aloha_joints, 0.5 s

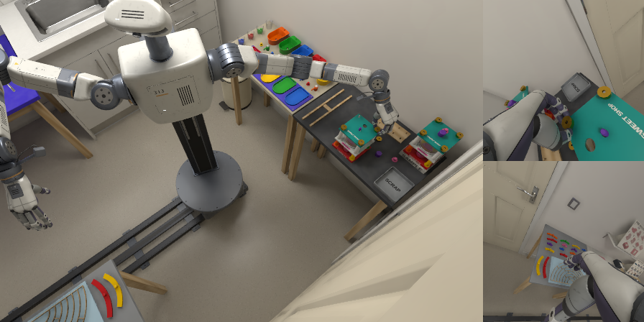R joints 41 123 -40 119 109 -46 8, 390 -486 405, 0 0 -100, 100 0 0, 96, tips 15 -12 123, 21 106 124, 4 106 125, -13 107 122, -28 104 102. L joints -13 60 44 60 72 -66 -37, 356 787 165, 0 1 -100, -97 -24 0, 17, tips 15 -30 124, 23 -64 125, 6 -60 125, -10 -40 59, -21 -41 53. Torso joints 789. Base. Camera 891 60 1276, -46 9 -88, 30 95 -6
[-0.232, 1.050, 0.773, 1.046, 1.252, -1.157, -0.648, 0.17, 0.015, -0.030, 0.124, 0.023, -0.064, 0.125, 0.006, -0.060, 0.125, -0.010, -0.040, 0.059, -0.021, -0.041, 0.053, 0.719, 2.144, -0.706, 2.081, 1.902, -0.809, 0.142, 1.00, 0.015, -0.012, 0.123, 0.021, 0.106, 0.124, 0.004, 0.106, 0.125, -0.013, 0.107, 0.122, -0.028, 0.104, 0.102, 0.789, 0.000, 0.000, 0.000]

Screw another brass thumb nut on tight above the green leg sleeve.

[-0.142, 1.098, 0.710, 0.906, 1.375, -1.239, -0.936, 0.02, 0.016, -0.038, 0.122, 0.022, -0.057, 0.124, 0.006, -0.055, 0.123, -0.010, -0.042, 0.056, -0.022, -0.042, 0.051, 0.721, 2.145, -0.709, 2.080, 1.903, -0.809, 0.139, 1.00, 0.015, -0.012, 0.123, 0.021, 0.106, 0.124, 0.004, 0.106, 0.125, -0.013, 0.107, 0.122, -0.028, 0.104, 0.102, 0.789, 0.000, 0.000, 0.000]
